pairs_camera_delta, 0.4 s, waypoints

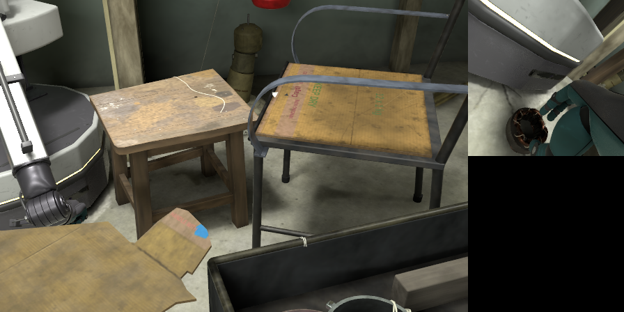R -433 200 1279, 0 77 64, -8 -64 76, 39, tips 15 20 122, 24 74 123, 6 75 123, -8 31 79, -18 32 71. Camera 939, -1 -85 -53

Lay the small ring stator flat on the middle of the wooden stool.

position x=+0 y=+14 z=+9 grip=-1 thumb thumb_x=+0 thumb_y=+0 thumb_z=+0 index index_x=+0 index_y=+0 index_z=+0 middle middle_x=+0 middle_y=+0 middle_z=+0 ring ring_x=+0 ring_y=+0 ring_z=+0 little little_x=+0 little_y=+1 little_z=+0
